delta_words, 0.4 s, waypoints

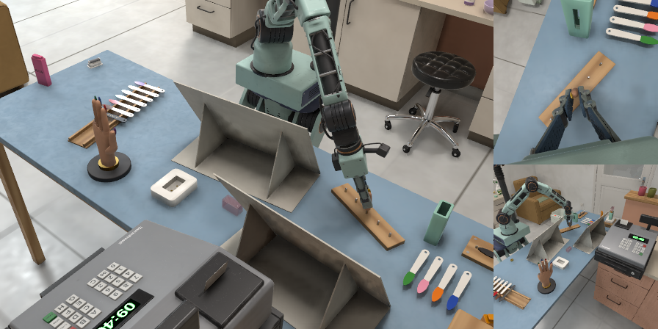R 342 930 966, 38 92 -4, -10 -1 -100, 14. Base. Camera 998, 1 65 76, 100 -2 0

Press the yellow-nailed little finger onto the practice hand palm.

R left 40 up 141 away 27 tipnear 1 cw 5 tipright 7 close 8
